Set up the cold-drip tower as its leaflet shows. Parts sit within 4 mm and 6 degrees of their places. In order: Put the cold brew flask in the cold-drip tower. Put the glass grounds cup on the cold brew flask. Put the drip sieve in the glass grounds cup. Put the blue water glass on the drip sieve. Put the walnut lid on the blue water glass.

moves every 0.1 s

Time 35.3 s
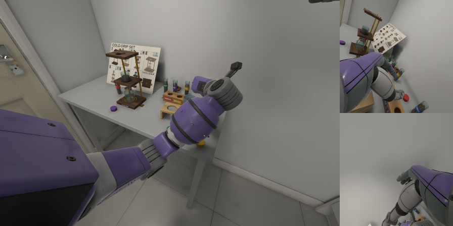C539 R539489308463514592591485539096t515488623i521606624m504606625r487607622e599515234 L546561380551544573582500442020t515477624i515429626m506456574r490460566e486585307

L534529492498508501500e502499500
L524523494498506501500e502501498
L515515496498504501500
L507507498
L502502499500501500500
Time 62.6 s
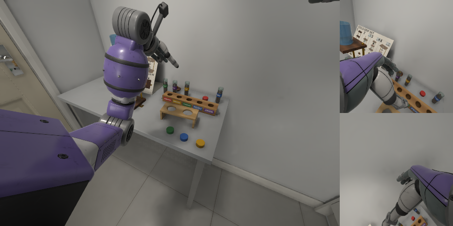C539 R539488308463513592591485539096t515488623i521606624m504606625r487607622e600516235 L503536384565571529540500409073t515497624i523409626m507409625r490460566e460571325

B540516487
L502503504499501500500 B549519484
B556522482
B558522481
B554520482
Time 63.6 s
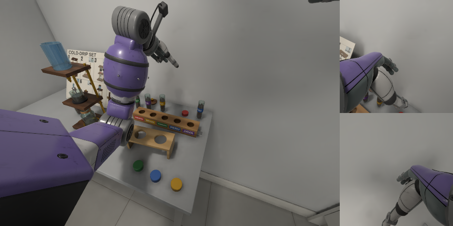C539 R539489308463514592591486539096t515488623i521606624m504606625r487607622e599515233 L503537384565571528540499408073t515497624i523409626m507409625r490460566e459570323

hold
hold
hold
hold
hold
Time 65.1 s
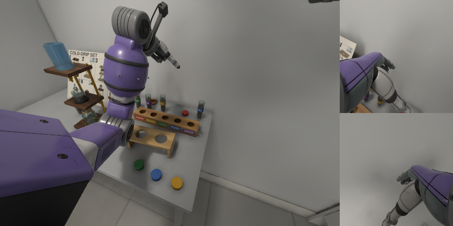C539 R539489308463513592591485539096t515488623i521606624m504606625r487607622e599516234 L503536384565571528540500408071t515512623i517395624m505456579r490460566e460571324

Lm501501495
L499501501t500494501i498502500
L496506505499501503500t500488501i499507501
L491513511498501506500t500484501i500513502
L485523518497502510500t500487500i500516501
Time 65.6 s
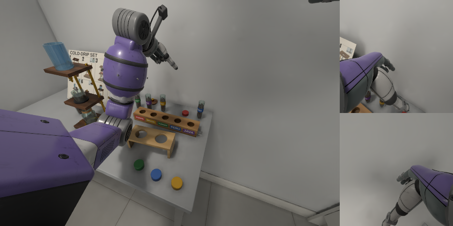C539 R539489308463513592591485539096t515488623i521606624m504606625r487607622e599516234 L501539387562574526539500408056t515501624i515402625m506457574r490460566e458570324

L480530524495503514500t500487500i500514500
L477534527495504516500t500486500i500511500
L477535528495504517500t500485500i500512500
L476537529494504517500t500494500
L476537530494504517500t500497500i500505500m500500499
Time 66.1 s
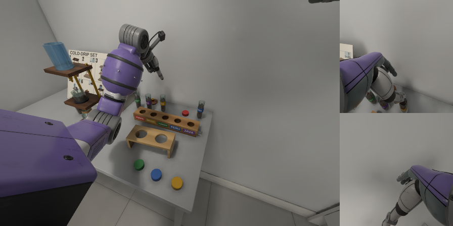C539 R539489308463513592591485539096t515488623i521606624m504606625r487607622e599516234 L489557400540591514532501405026t515482624i515423625m506457574r490460566e449568325

L476537529495504517500t500502500m500499500
L476537529495504517500t500498500i500504500
L478535528496503516500t500501500i500501500
L480532526496503515500t501493499i501507499m500500499r500500499
L484525520497503512500t500499500i500502500m500501500r500500501
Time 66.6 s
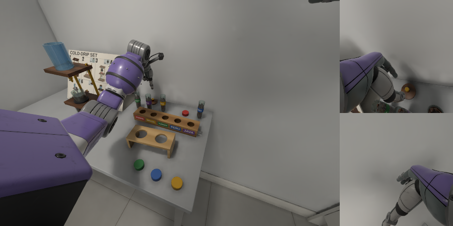C539 R539489308463514592591485539096t515488623i521606624m504606625r487607622e599516234 L476577415512599502525499403025t515481624i515426625m506456574r490460566e448562328

L490516513499502507500t500497500i500504500r500500501
L496508506500500504500t500492499i500509499m500500498r500500498
L499502502t500499500i500501500m500499500r500499500
Lt500501500i500497500r500500501
Lm500500502r500500501
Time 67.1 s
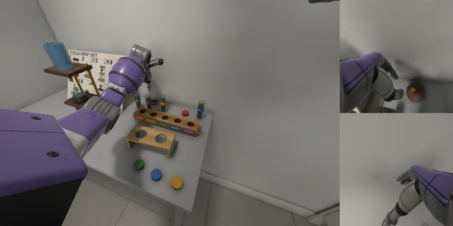C539 R539489308463513592591485539096t515488623i521606624m504606625r487607622e599515234 L473581418505600501524500403018t515476624i516431625m506456573r490459566e449560329

L501501500
L504508501
L508517503
L510526503
L510532503
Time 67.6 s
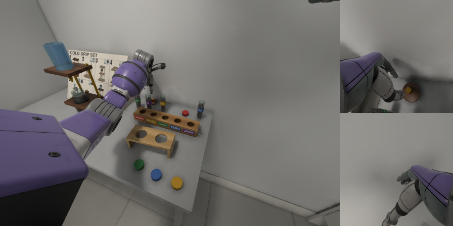C539 R539489308463513592591485539096t515488623i521606624m504606625r487607622e599516234 L475588419505600501524500403021t515478624i516428625m506457574r490460566e451562328

L505531502
L500528500
L498522500
L499516500
L500508500
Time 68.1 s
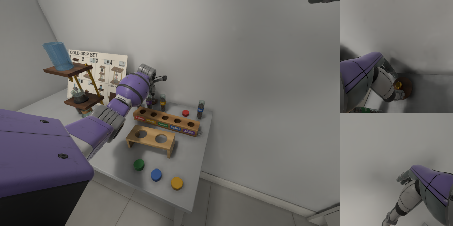C539 R539489308463514592591485539096t515488623i521606624m504606625r487607622e599515234 L476601419505600501524500403021t515478624i516428625m506457574r490460566e452567326

hold
L500501500500501500500
hold
hold
Lt500498500i499501500
Lt500495500i499504500
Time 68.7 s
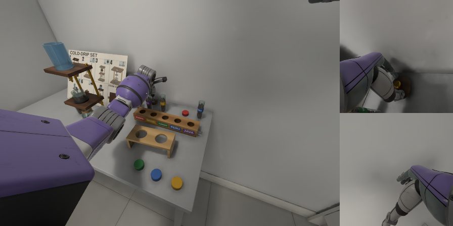C539 R539489308463513592591485539096t515488623i521606624m504606625r487607622e599516234 L476602419505600501523500403020t515478624i515428625m506457574r490460566e452567326

hold
Lt500496500i500505500
Lt500497500i500505500
Lt500497500i500505500
Lt500497500i501505500
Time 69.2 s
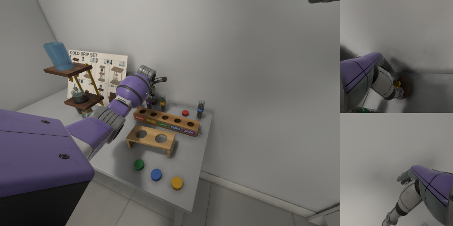C539 R539489308463513592591485539096t515488623i521606624m504606625r487607622e599516234 L476602419505600501523500403011t515472624i515435625m506457574r490460566e452567326

Lt500497500i501505500
Lt500497500i501505500
Lt500497500i500505500
Lt500497500i500505500
Lt500499499i500503499
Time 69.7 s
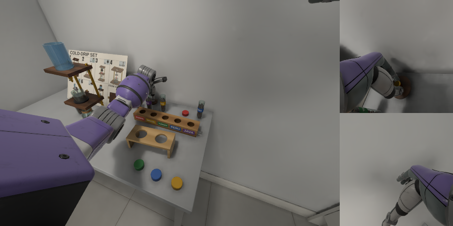C539 R539489308463513592591485539096t515488623i521606624m504606625r487607622e599516234 L476602419505600501523500403006t515469624i516440626m506457574r490460566e452567326

Lt500494498i501506497m500500498r500500499
Lt501490497i502510496m500500497r500500497
L500499500t501488497
L500491500t501489497m500500497r500500497
L500480500m500500497r500500497
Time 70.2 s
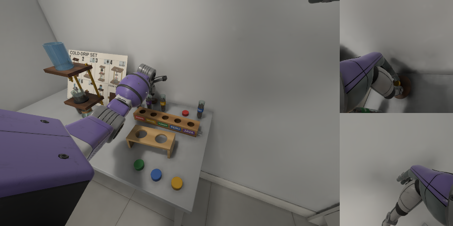C539 R539489308463513592591485539096t515488623i521606624m504606625r487607622e599516234 L476599419505600501523500403004t515468624i516441625m506456571r490460562e452567326

L499468500m500500497
L500457500m500500497r500500497
L500453500
L500452500m500500497r500499497
L498452497
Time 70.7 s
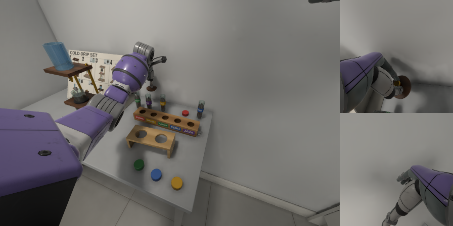C539 R539489308463513592591485539096t515488623i521606624m504606625r487607622e599516234 L476576419505600501523500403004t515468624i516441625m506456567r490459558e453558330

L496452493m500500497r500499498
L490456484
L485461474m500499498r500499499e480494499
L480469468
L480477467
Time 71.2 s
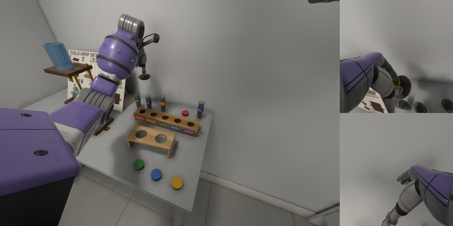C539 R539489308463513592591485539096t515488623i521606624m504606625r487607622e599516234 L469556408505600502523501403005t515468624i516441625m507455564r490458556e446554331

L484485474
L489490482
L494496491
hold
hold
hold
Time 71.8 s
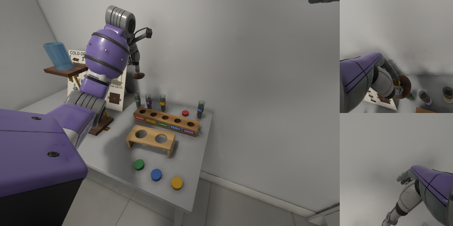C539 R539489308463513592591485539096t515488623i521606624m504606625r487607622e599516234 L465552401505600501523500403005t515468624i516441625m507455564r490458556e440555329

hold
R500497500 L500497500
R499492499e499494500 L500492500e501493500
R499486499e499488499 L500486500e502488499
R500481499e499483497 L500480500e503483499
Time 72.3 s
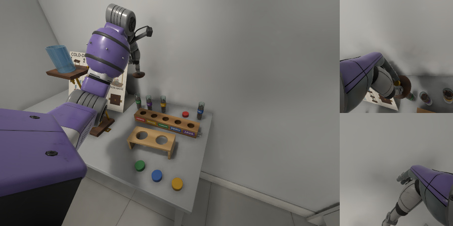C539 R539488309463513592591485539096t515488623i521606624m504606625r487607622e599516235 L465551401505600501523500403005t515468624i516441625m507455564r490458556e441555329

R500478500e498480497 L500477499500500499500e504480500
R500474500e498478497 L500473500e504477500
R500476500501500499500e498478497 L500476500e503478500
R500480499e499481496 L500480500e502481499
R500481499e499482497 L500481500e502482499
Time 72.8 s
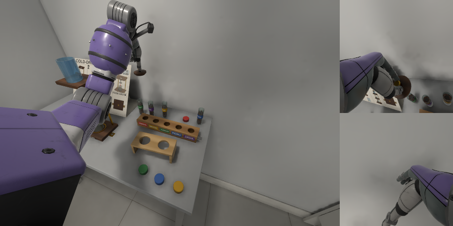C539 R541486310463513592591484539096t515488623i521606624m504606625r487607622e600515235 L467549403506600501523500403005t515468624i516441625m507455564r490458556e444554331

R499482500e498483497 L500482500501499500500e501482498
R499478500e498479497 L500478500e501479498
R500479499e498479496 L500478500e502479498
R500480499e498480495 L500479500e502479498
R500479499e498479495 L500479500e501478498
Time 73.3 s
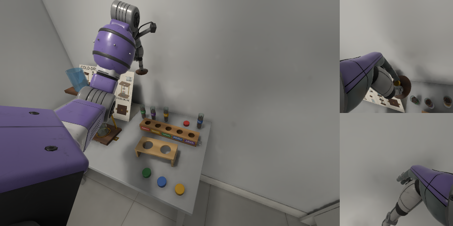C539 R542485312463513592591484539096t515488623i521606624m504606625r487607622e601516235 L469549405506600502524501403005t515468624i516441625m507455564r490458556e447554333

R500479500e498479495 L500479500e501478497
R499479500e498479494 L500479499e501478497
R499479499e497479494 L500479499e501478496
R500481499e498480493 L500480500e501478496
R500480499e497480492 L500479500t502490497m500500499r499499499e501477496
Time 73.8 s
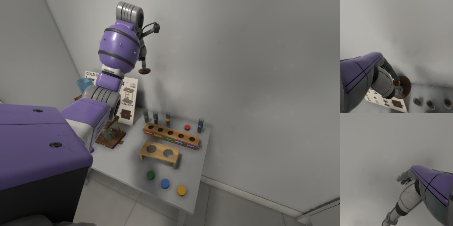C539 R545486315463513592591484539096t515488623i521606624m504606625r487607622e602516235 L472549408506600502524501403005t515468624i516441625m507455564r490458556e451554334

R500481500e497481492 L500481500500500500500e501478495
R500480500e496481491 L500480500e501477494
R500481500e496481490 L500481500e502476493
R500481500e495481488 L500481500e502475492
R502486501e494484487 L500486500e502477491
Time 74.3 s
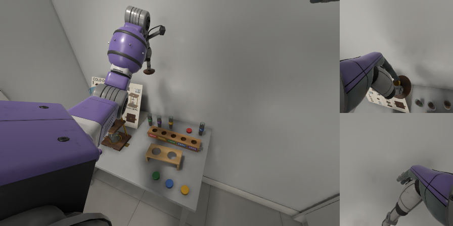C539 R550489321463513592591484539096t515488623i521606624m504606625r487607622e605519236 L477552414506600502524501403004t516468624i516441625m507455563r489457555e457554337

R503491502e495489487 L500492501500500501500e502481491
R503499503499500501500e497498493 L501500501499500501500e503490494
R502503503e499503499 L501503501499500501500
R501502502e500503502 L501502500
L500498500
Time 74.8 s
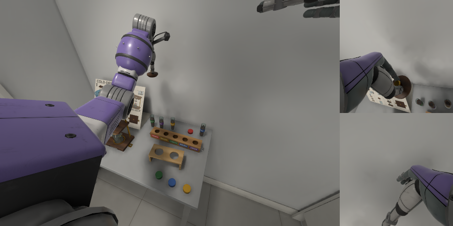C539 R554493325463514592591485539096t515488623i521606624m504606625r487607622e606522235 L479557417505600501524500403004t516468624i516441625m507455563r489457555e460554337

hold
hold
L490497496
L479496491
L465494485
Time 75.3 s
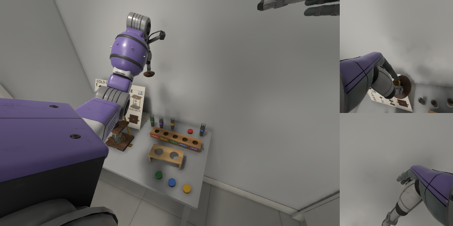C539 R554493325463513592591485539096t515488623i521606624m504606625r487607622e606522235 L473556415505600501524500403004t516468624i516441625m507455563r489457555e457555336

L455493481
L450492479
L449492479
L448492480
L448493481
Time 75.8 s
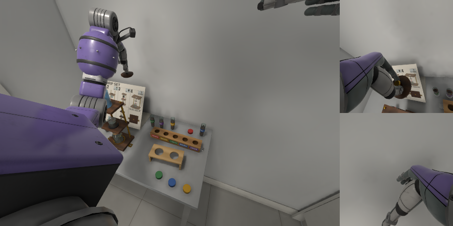C539 R554493324463513592591485539096t515488623i521606624m504606625r487607622e606522235 L447552404505600502523501403004t516468624i516441625m507455563r489457555e440558331

L446493483
L446495485
L449500480
L453507474
L458511470
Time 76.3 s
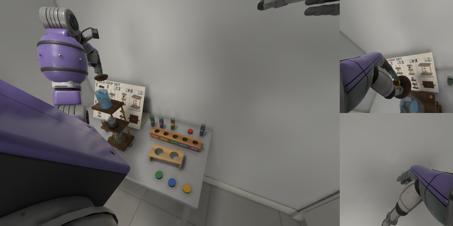C539 R554493324463513592591485539096t515488623i521606624m504606625r487607622e606522235 L421552393506600502523501403004t516468624i516441625m507455563r489457555e428561324

L464512470
L474510476499500500500
L483507485
L492503493
L498501498
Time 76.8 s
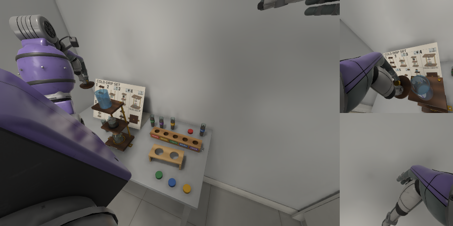C539 R554493324463513592591485539096t515488623i521606624m504606625r487607622e606522235 L410556384506600501523500403004t516468624i516441625m507455563r489457555e425567319

hold
hold
L507502501
L514505503
L518507504
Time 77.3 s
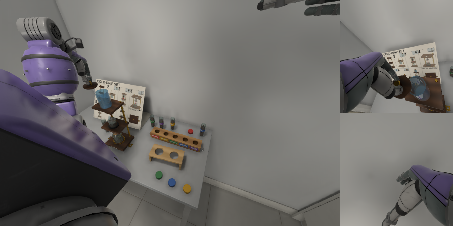C539 R554493324463513592591485539096t515488623i521606624m504606625r487607622e606522236 L414558385505600501523500403004t516468624i516441625m507455563r489457555e426568319

L518507504
L517508503
L515509503
L510511502
L504510501
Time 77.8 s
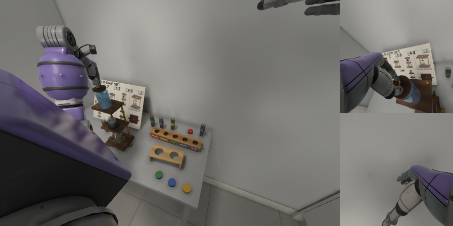C539 R554493324463513592591485539096t515488623i521606624m504606625r487607622e606522235 L421562386505600501523500403004t516468624i516441625m507455563r489457555e430572318

L501510500
L500509500
hold
L500502500
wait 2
Lt501493498i501507498
Lt500498499i500503499
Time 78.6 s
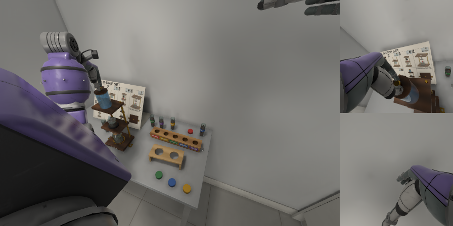C539 R554493324463513592591485539096t515488623i521606624m504606625r487607622e606522235 L421566386506600501523500403005t516468624i516440625m507455563r489457555e431575317

Lt500501500i500499500
Lt500501500
Lt500501500i500498500
Lt500502500i500498500
Lt500505500i500493500m500500502r500501502
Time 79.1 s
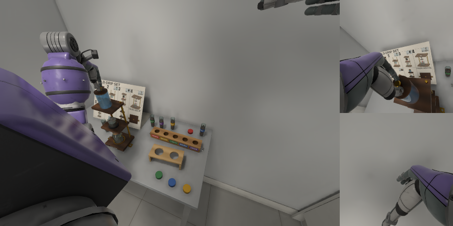C539 R554493324463513592591485539096t515488623i521606624m504606625r487607622e606522235 L421565386506600501523500403009t516471624i516438625m507455563r489457555e431575317

Lt500506500i499494500r500501505
Lt500503500i499495500m500502507
Lm500502508r501501505
L499499500t500500501m500501507r501501505
L492494499m500501503
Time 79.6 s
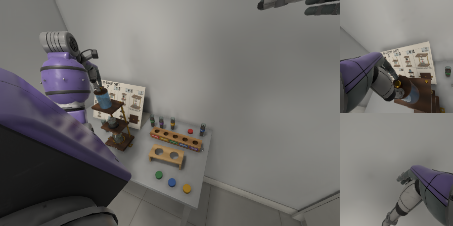C539 R554493324463513592591485539096t515488623i521606624m504606625r487607622e606522235 L421565386506600501523500403015t516475624i515431625m507457572r490459563e430575317

L484489497m500500502r500501504
L477485495m500499502
L473484494
L466488493
L460493493
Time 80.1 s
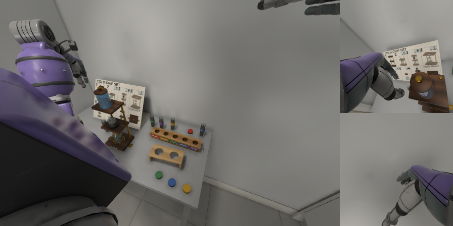C539 R554493324463513592591485539096t515488623i521606624m504606625r487607622e606522235 L406558383506600501523500403016t516475625i515431625m507457574r490460566e425569318

L457497492
L459498492
L468498494
L479498496
L490500498
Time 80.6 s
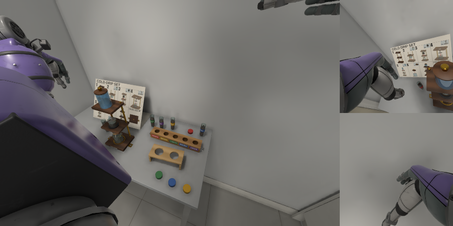C539 R554493324463513592591485539096t515488623i521606624m504606625r487607622e606522235 L390557380506600501523500403016t516475625i515431625m507457574r490460566e419564316

L497500499
hold
hold
hold
hold
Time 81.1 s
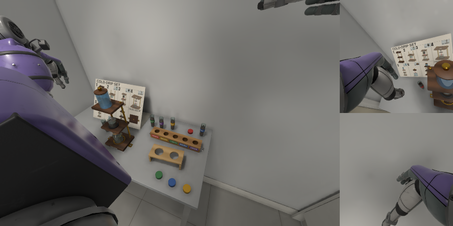C539 R554493324463513592591485539096t515488623i521606624m504606625r487607622e606522236 L389557380506600501523500403016t516475625i515431625m507457574r490460566e419564316

hold
hold
hold
hold
hold
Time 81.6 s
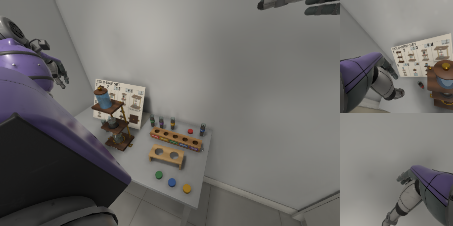C539 R554493324463513592591485539096t515488623i521606624m504606625r487607622e606522235 L389557380506600501523500403016t516475625i515431625m507457574r490460566e419564316

done
